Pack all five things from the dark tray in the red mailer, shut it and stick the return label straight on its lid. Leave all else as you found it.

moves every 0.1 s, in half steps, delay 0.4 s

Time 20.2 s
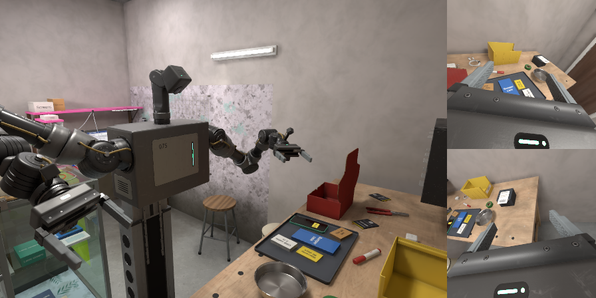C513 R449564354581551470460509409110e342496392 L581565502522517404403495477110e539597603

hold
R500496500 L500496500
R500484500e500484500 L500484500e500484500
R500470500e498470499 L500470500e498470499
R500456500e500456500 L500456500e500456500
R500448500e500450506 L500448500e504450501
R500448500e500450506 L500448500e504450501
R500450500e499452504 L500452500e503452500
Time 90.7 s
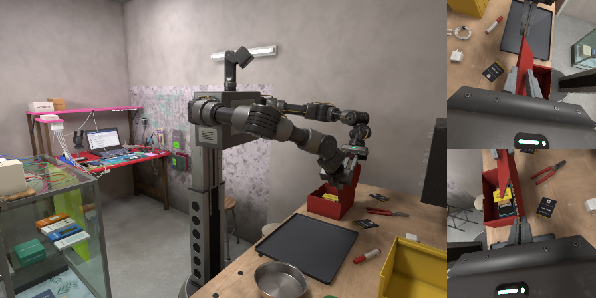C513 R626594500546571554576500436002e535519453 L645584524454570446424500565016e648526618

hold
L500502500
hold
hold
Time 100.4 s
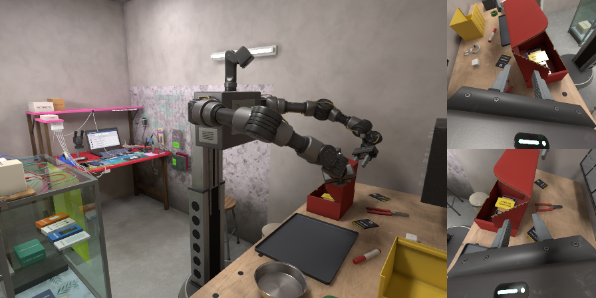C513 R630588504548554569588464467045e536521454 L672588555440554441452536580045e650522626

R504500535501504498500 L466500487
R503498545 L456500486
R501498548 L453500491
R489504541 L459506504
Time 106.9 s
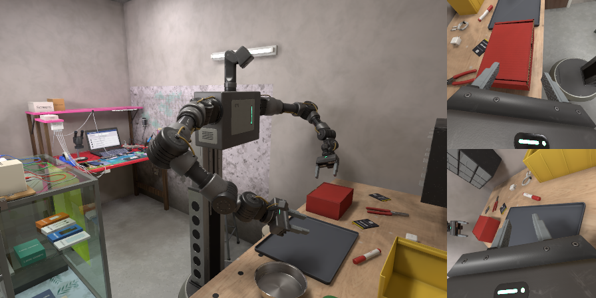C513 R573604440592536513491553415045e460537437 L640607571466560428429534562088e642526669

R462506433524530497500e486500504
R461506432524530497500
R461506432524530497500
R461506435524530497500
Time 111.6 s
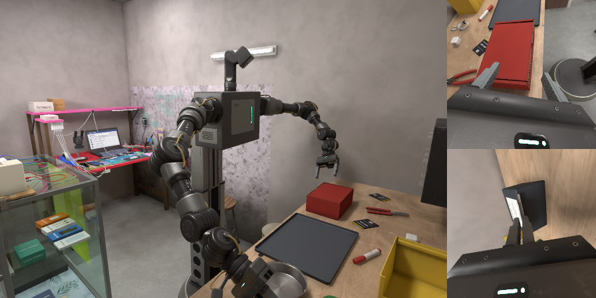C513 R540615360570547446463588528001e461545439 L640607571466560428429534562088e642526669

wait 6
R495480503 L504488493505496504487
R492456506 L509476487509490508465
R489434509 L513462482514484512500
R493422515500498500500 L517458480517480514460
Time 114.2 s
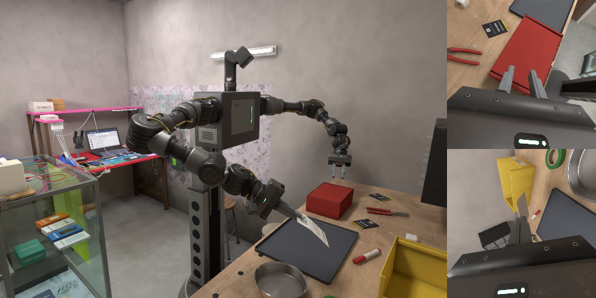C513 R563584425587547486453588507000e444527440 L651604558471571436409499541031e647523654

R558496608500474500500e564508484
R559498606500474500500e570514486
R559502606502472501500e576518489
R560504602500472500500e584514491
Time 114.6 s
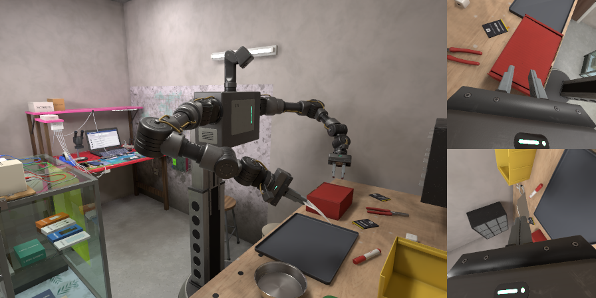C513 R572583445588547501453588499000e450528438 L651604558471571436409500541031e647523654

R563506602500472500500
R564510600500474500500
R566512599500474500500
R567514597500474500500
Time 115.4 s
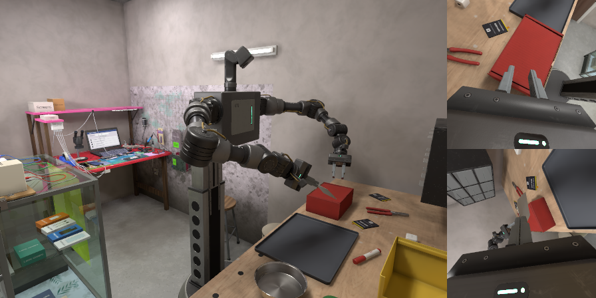C513 R600585491581547536457588480000e490536436 L651604558471571436409500541031e647523654

R568520593500474500500
R566520591500474500500
R566522591500474500500
R566520589500474500500
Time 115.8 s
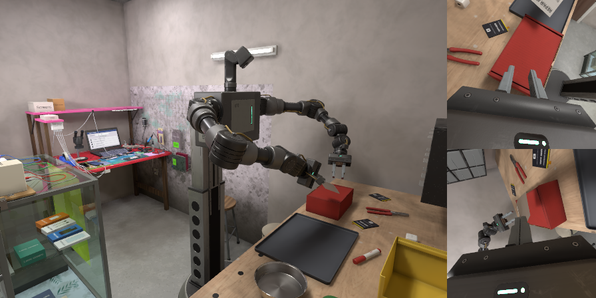C513 R612589509573547549461588474000e507539441 L651604558471571436409500541031e647523654

R557518575500478500500
R543512558500484500500
R522506532
hold
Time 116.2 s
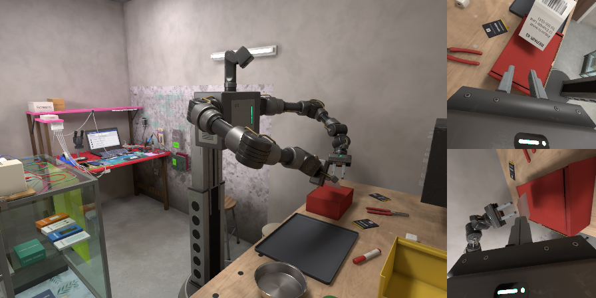C513 R626593528562547562467588467000e528542452 L651604558471571436409500541031e647523654

R498500499500500500500
hold
hold
R497518495e496506499
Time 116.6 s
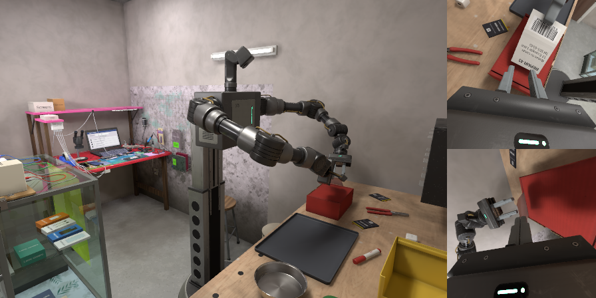C513 R634596539556547568470588464000e541544463 L651604558471571436409499541031e647523654

R494538489e494514500
R487548484
R484544481
R486542483
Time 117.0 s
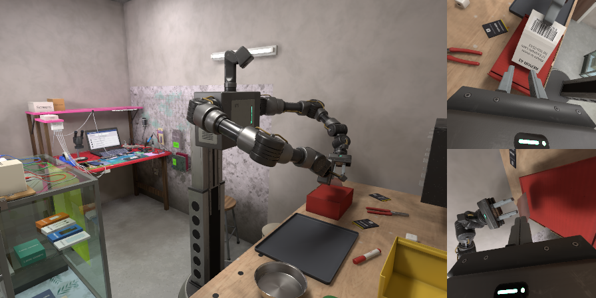C513 R634596539556547568470588464000e541544463 L651604558471571436409500541031e647523654

R488542487 L497500497
R492538491 L486510485
R494530495 L474524469
R495518496 L463538455498502499500
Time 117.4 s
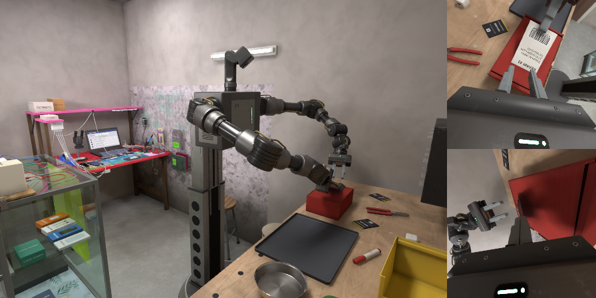C513 R631606535556547568470588464000e539549463 L651604558471571436409500541031e647523654

L459544449
L469542465
R500502500499500502512 L485534484
R500500500 L495520496
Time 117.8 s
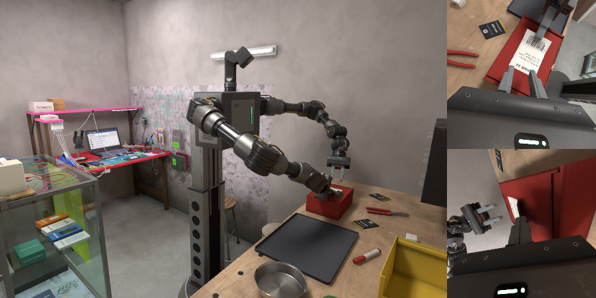C513 R630613534556547568470588464000e537553464 L646608552471571436409500541031e648526649

R500496500
R500496497
R498498493 L498508499
R490494487
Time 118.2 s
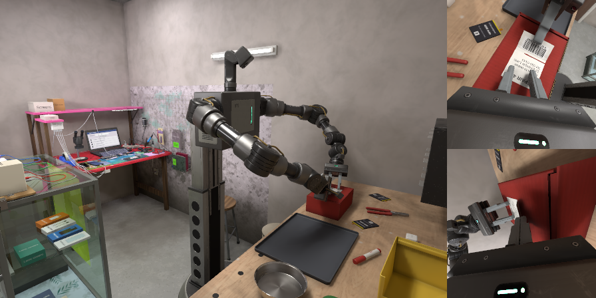C513 R630613534556547568470588463007e537553464 L642614547471570435409501541031e648531645

R483490477501502498505
R475484468
R469478460500500500515 L498506499
R462464452 L495496496
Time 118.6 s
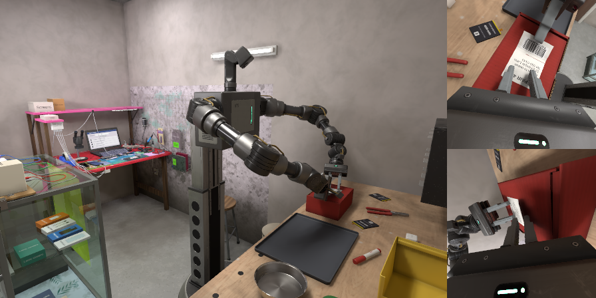C513 R630612533556548568470588463012e537552464 L642614547471570435409501541031e648531645

R459454449502498501509 L491486489
R464458459 L477484472
R475468471 L465494462
R486484485500500500500e488482487 L469510468e501506469
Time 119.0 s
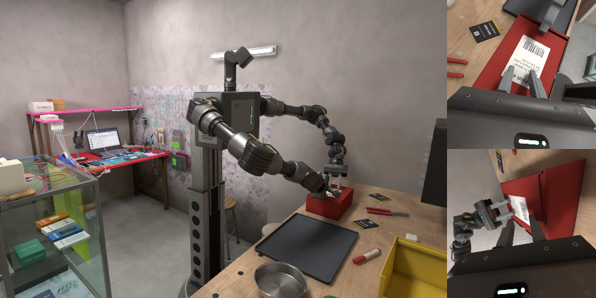C513 R623607525557547568470588463032e529548455 L642614547471571435409501541031e648531645

L486522485
L498516496
hold
L500508503502500501500
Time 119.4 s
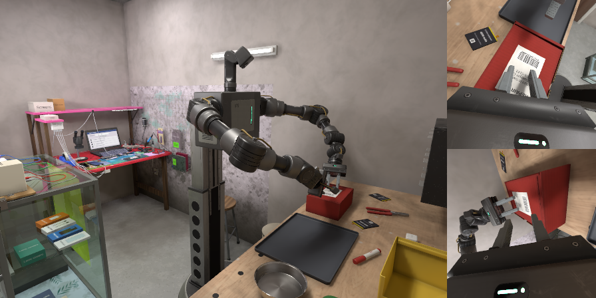C513 R617600518556547568470588464040e523543449 L636613540471571436409500542031e649531639

L499506502
L497496497
L489486491
L477484475
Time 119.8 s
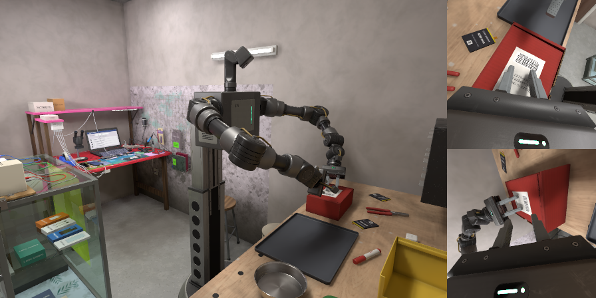C513 R617600518556547568470588464040e523543449 L636614540471570435409501541031e649532638

L466494460
L471510467
L484520481
L497516495
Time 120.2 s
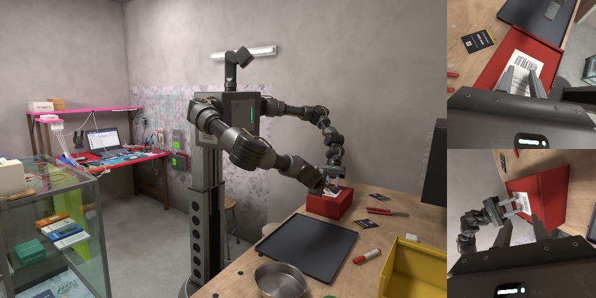C513 R617600518556547568470588464040e523543449 L634612537471571435409500541031e649531637

L500508503
hold
L500506506
L503488508
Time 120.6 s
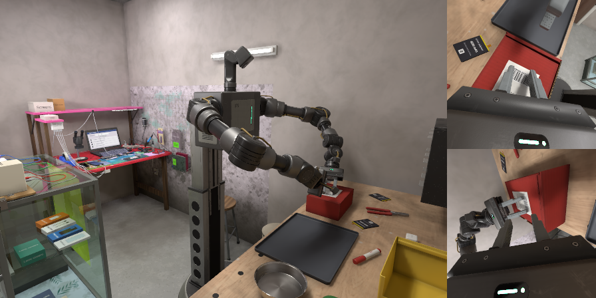C513 R617600518556547568470588464040e523543449 L630614532471570435409500542031e649533632

L508468515502500501507
L525446529
L539440547500500500516
L548442557
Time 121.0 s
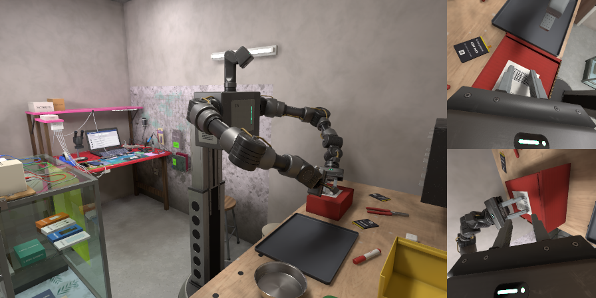C513 R617600518556547568470588464040e523543449 L630614532471570435409501542031e649534632

L551446563500502500509e499456560
L553450561e498456554
L551452560502500501504
L542460549
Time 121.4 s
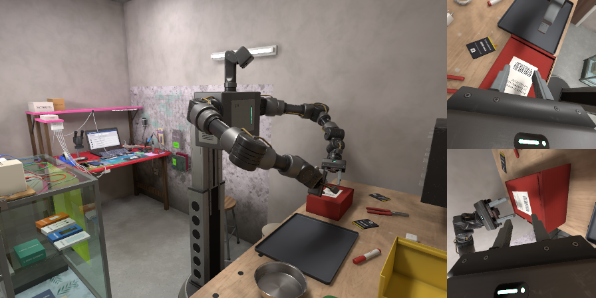C513 R617600518556547568470588464040e523543449 L636604540471570435409500541047e649527640

L531472537
L519484521
hold
hold
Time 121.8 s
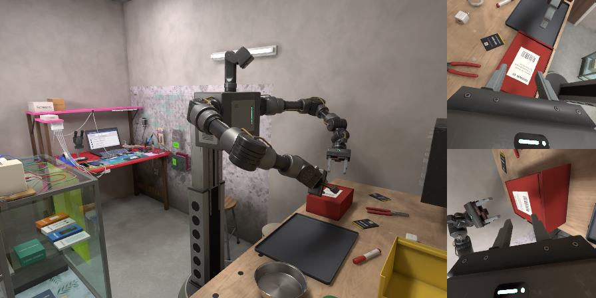C513 R617600518556547568470588464040e523543449 L646593552471570435409500541060e648519652

hold
hold
hold
hold
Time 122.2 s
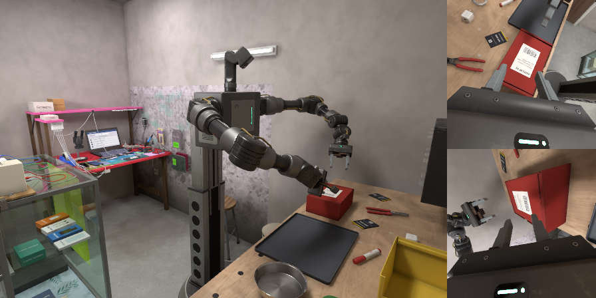C513 R617600518556547568470588464040e523543449 L650590556470570435409500541060e647516656

hold
hold
hold
hold
hold
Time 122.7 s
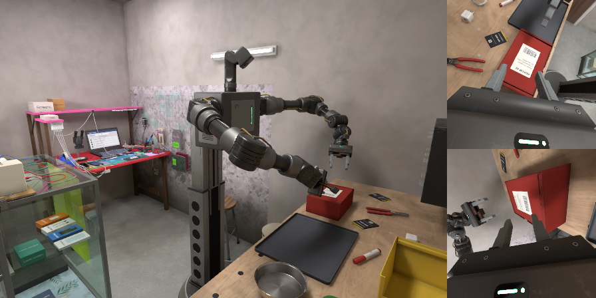C513 R617600518556547568470588464040e523543449 L649590556470570435409500542060e647516656

hold
hold
hold
hold
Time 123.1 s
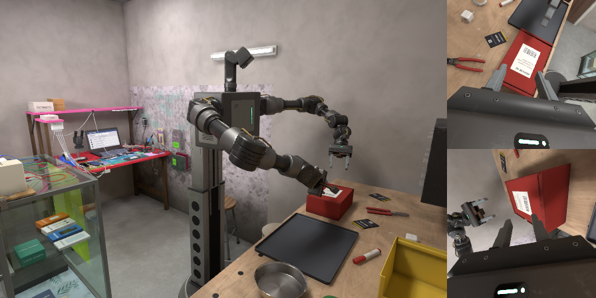C513 R617600518556547568470588464040e523543449 L649590556470570435409500542060e647516656

hold
hold
hold
hold
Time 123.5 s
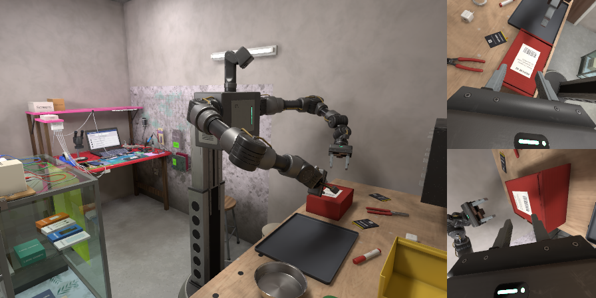C513 R617600518556547568470588464040e523543449 L649590556470570435409500542060e647516656

done
